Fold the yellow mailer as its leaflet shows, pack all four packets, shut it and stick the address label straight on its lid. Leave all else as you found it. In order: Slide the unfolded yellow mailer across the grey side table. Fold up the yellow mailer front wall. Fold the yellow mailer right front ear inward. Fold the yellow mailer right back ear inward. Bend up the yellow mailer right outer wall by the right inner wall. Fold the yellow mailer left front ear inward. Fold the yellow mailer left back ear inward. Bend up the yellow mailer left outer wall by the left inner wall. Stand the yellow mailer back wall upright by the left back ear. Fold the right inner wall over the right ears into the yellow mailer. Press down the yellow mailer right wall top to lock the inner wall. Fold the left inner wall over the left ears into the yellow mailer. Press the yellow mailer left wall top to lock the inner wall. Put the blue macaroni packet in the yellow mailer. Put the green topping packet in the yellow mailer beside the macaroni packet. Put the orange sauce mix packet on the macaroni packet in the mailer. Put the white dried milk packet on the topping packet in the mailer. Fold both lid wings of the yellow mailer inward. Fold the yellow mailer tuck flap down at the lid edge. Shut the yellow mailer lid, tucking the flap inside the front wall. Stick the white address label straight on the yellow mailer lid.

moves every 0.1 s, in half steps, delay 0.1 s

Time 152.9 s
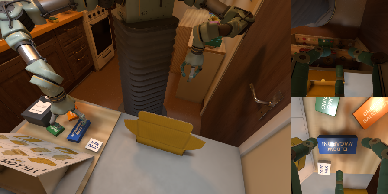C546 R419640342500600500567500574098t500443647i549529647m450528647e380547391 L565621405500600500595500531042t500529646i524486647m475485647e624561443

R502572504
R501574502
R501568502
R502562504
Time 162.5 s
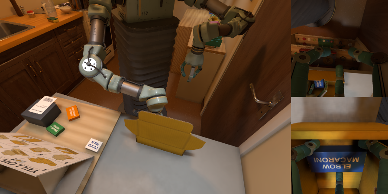C546 R514660342500600500573500569091t500448646i545525646m450529646e450586369 L565621405500600500595500531042t500529646i524486647m475485647e624561443

hold
hold
R499468503
R499438503
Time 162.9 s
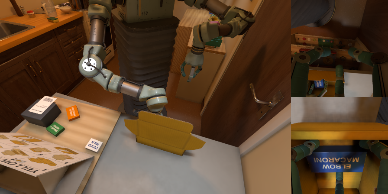C546 R514660342500600500573500569090t500447646i546526646m454527646e450586369 L565621405500600500595500531042t500529646i524486647m475485647e624561443

R499402503
R499380503
R498366501
R499368503
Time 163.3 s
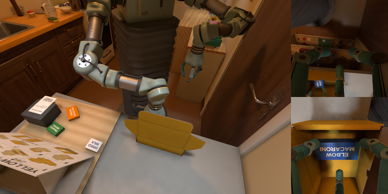C546 R514649342500600500573500569090t500447646i546526646m454527646e447580365 L565621405500600500595500531042t500529646i524486647m475485647e624561443

R499400503
R499440503
R499472503
hold
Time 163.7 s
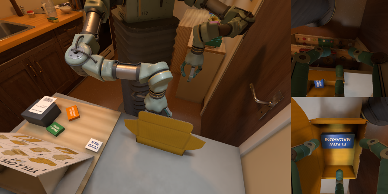C546 R514632342500600500573500569090t500447646i546526646m454527646e446571361 L565621405500600500595500531042t500529646i524486647m475485647e624561443

hold
hold
R488498524 L514526507
R478498546 L529556514
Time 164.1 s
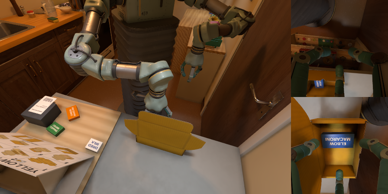C546 R514631342500600500573500569090t500447646i546526646m454527646e446570360 L565621405500600500595500531042t500529646i524486647m475485647e624561443

R469498567 L547588520
R469498571e463510511 L557602522
R475496556 L559610523
L559608523
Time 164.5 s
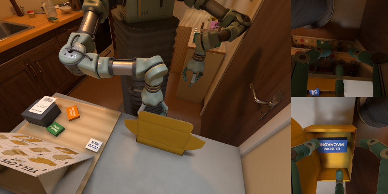C546 R510631351500600499573500569090t500447646i546526646m454527646e441571361 L571633407500600500595500531042t500529646i524486647m475485647e626566449

L544582519
hold
R499498503
hold
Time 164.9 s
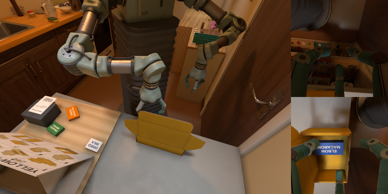C546 R509631353500600500573500569090t500447646i546526646m454527646e438571362 L577645410500600500595500531042t500529646i524486647m475485647e627572457

hold
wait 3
L501498502
L503496501
hold
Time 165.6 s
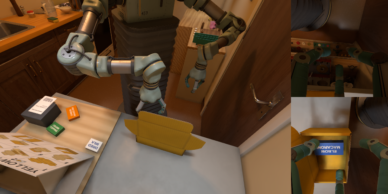C546 R509631353500600500573500569090t500447646i546526646m454527646e438571362 L578646410500600500595500531042t500529646i524486647m475485647e627572458

hold
hold
L499498503
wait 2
R468500507500502500500
R433504510500504500500t500501500i499500500m501499500
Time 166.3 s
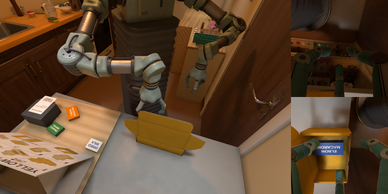C546 R509631353500600500573500569090t500447646i546526646m454527646e438571362 L578646410500600500595500531042t500529646i524486647m475485647e627572458

R396508515500506500500
R374510515500506500500
R362510517500508500500t500501500m501499500
R356510518500508500500i499499500
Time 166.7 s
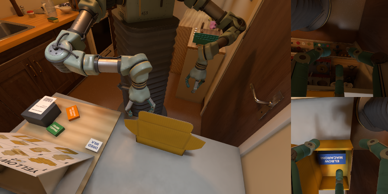C546 R494633355500600500575500567088t500448646i545526646m455526646e427571365 L578646410500600500595500531042t500529646i524486647m475485647e627572458

R352510517500508500500t500505500i494497500m506497500
R350512518500508500500t500502500i498499500m502499500
R350510514500508500500t500504500i495497500m505497500
R350510507500508500500t500499500i501500500m499500500
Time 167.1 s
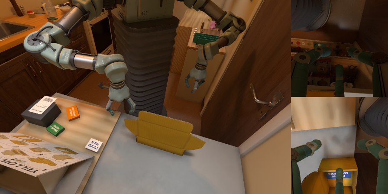C546 R475635356500600500577500564081t500451646i542524646m458524646e407567373 L578646410500600500595500531042t500529646i524486647m475485647e627572458

R350510499500508500500t500499500
R349510490500508500500t500499500i501501500m499501500
R352510481501508502500
R353508474500508500500t500501500i499500500m501500500
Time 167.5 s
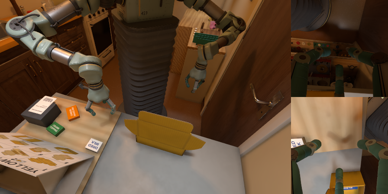C546 R453637357501600500580500560081t500451646i542524646m458524646e390558383 L578646410500600500595500531042t500529646i524486647m475485647e627572458

R355508467
R354508465500508500500
R353508463498508501500
R355508462498508501500
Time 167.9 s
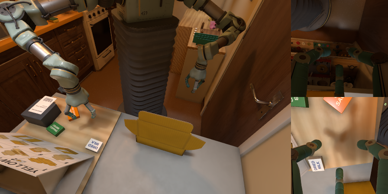C546 R428639351501600501582499557080t500451646i541524646m458524646e381549391 L578646410500600500595500531042t500529646i524486647m475485647e627572458

R355508462498508501500
R359506462498508501500
R365506465
R377506468499506503500
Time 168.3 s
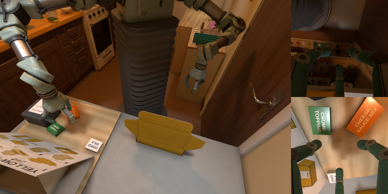C546 R406641345501600500585499553080t500452646i541524646m458524646e377543396 L578646410500600500595500531042t500529646i524486647m475485647e627572458

R411502478
R447500487
R479498496500502500500
R494496500
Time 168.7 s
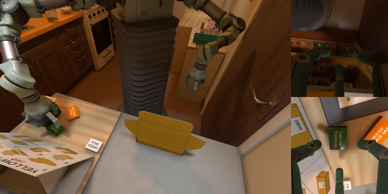C546 R393642341500600500586500552080t500452646i541524646m458524646e376542397 L578646410500600500595500531042t500529646i524486647m475485647e627572458

hold
hold
R499526503
R499554503
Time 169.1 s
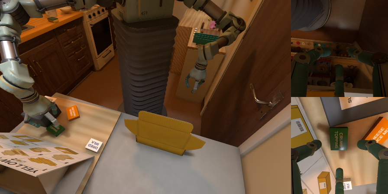C546 R392641341500600500586500551080t500452646i541524646m458524646e376542397 L578646410500600500595500531042t500529646i524486647m475485647e627572458

R500572504
R502574504
R500568504
R502562504
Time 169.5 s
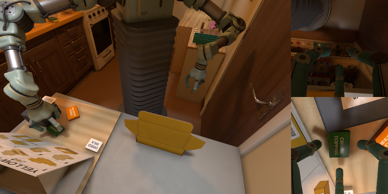C546 R392652341500600500586499551080t500452646i541524646m458524646e378547395 L578646410500600500595500531042t500529646i524486647m475485647e627572458

R502544504
hold
hold
Rt500504500i497498500m504498500
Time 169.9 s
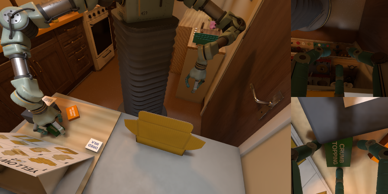C546 R392659341500600500586500551080t500452646i541524646m458524646e380553393 L578646410500600500595500531042t500529646i524486647m475485647e627572458

R501498502t500512500i490494500m510494500
Rt500512500i490494500m510494500
Rt500512500i490494500m510494500
Rt500502500i498498500m503499500
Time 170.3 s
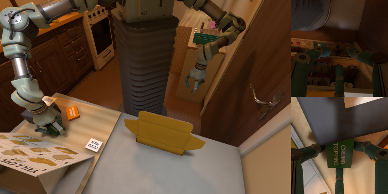C546 R392659341500600500586500551060t500462646i533519647m467519646e380554393 L578646410500600500595500531042t500529646i524486647m475485647e627572458

Rt500504499i494496499m506497499
Rt500507498i490494497m510494497
Rt500508498i489493497
hold
Ri490494497
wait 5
R503496503
hold
hold
